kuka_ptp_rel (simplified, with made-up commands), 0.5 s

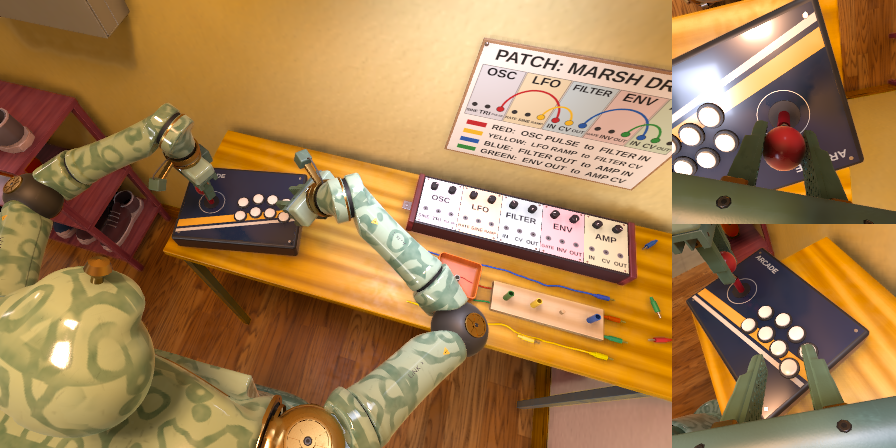R joints 81 43 -61 110 -115 73 -27, 540 -63 164, 26 68 -68, 93 -36 -1, 34. L joints 93 31 -72 92 -144 130 165, 544 150 115, -1 0 -100, 46 89 -1, 32. Torso joints 240. Base. Camera 141 -281 897, 44 13 -89, 24 -97 -2

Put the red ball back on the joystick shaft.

L: PTP_REL {A1 -1.35, A2 0.18, A3 0.05, A4 0.14, A5 -0.43, A6 -1.10, A7 0.41}
L: GRIP(0.0)
